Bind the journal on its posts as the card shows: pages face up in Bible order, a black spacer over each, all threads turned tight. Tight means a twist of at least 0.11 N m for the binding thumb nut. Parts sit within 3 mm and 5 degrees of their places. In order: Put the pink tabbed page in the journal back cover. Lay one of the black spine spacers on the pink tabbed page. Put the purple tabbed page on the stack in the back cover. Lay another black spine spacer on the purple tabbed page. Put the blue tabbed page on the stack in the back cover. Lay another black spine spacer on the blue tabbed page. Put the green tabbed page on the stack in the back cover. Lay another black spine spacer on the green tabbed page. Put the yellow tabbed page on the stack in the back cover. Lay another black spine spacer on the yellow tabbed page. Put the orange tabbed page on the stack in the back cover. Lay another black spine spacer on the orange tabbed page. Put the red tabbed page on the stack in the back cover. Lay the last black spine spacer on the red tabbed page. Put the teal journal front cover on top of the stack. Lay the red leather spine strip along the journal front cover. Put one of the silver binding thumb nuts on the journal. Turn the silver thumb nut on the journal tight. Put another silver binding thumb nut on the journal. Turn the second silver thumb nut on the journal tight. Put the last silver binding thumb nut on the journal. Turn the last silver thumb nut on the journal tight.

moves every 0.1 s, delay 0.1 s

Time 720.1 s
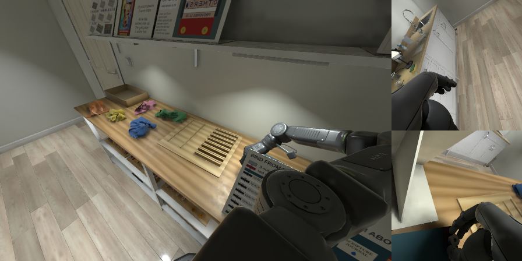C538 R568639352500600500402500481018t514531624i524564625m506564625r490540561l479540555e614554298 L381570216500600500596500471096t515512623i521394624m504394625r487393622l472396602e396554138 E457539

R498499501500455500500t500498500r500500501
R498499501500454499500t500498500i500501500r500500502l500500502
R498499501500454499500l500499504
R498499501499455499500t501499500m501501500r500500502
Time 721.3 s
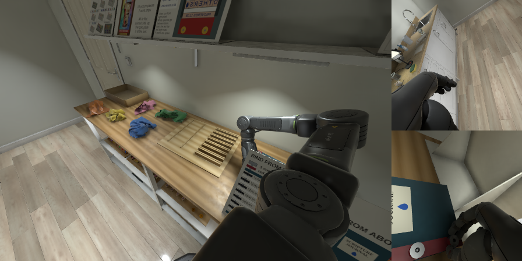C538 R568639352500600500512500401015t515531624i524561626m507561625r490540566l478539560e600557323 L381569216500600500596500471096t515512623i521394624m504394625r487393622l472396602e397554137 E457539

Rr500500497
Ri499495499
R498499501i499495499m500497499r500500497l501500497
R497499501t501507499r500500497
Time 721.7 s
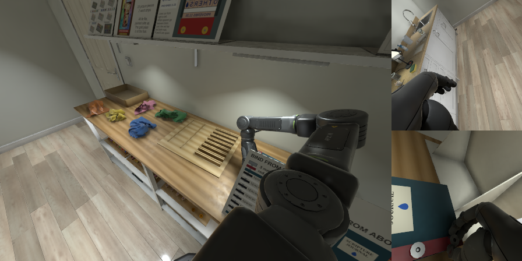C538 R568639352500600500512500401014t515532623i524561625m506561624r491540563l479539557e600557323 L381569216500600500596500471096t515512623i521394624m504394625r487393622l472396602e397554137 E457539

hold
Ri499494498m500496499r499500497l500500498
Rt501509498i499493498l500500498
Rt501510497i499492498m500495499r500501497
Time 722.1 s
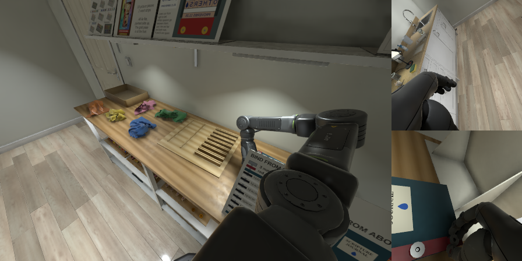C538 R567639352500600500512500401014t515533624i524561626m506561625r490540560l479539554e600557323 L381569216500600500596500471096t515512623i521394624m504394625r487393622l472396602e396554137 E457539

Rl500501498
R498500500500501500500t501510497m500495498r500501498
R498500500500504500500r499501498
R498500500500514500500
R499499500500527500500m500496498r500501499l500501499
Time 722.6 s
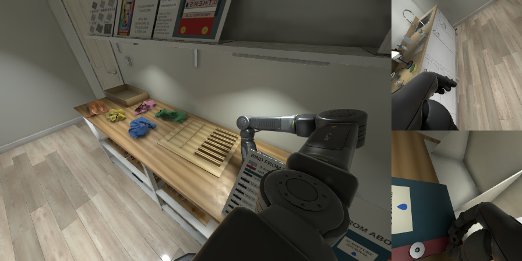C538 R567639352501600500510500400013t515533624i525560626m506560625r490541557l479540552e600557323 L381569216500600500596500471096t515512623i521394624m504394625r487393622l472396602e396554137 E457539

R499499500500542501500e513500483
R500500500500553501500
R500499500500559500500r500502499l500501500e522498468
R500499500500560500500
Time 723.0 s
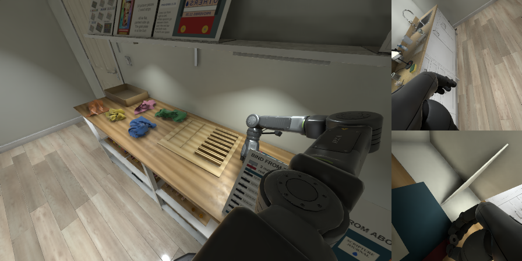C539 R567638352500600500458500409013t515532624i525560626m507560624r490542556l478541551e605555317 L381569216500600500596500471096t515512623i521394624m504394625r487393622l472396602e396554138 E457539

R499500499501560500500
R500500499501558500500
R500499499500549500500e516495459
R499499499500537501500t502508497i498495498m500497499
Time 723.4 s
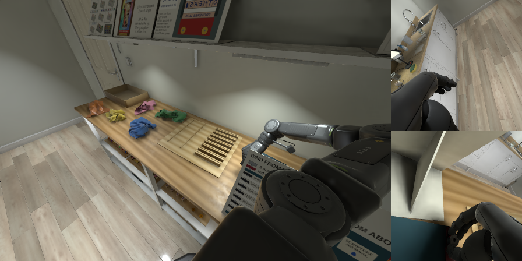C538 R568639352501600500405501470013t515533624i525560626m507561624r490543555l478542551e613554301 L381570216500600500596500471096t515512623i521394624m504394625r487393622l472396602e396554137 E457539

R499500500500522500500t501503499i499498499m500499499
R499500500500508500500t501500500i500501500m500501500
R499500500500489500500t500499500i501501500m500501500
R499499500500474500500t501498500i500502500m500502500
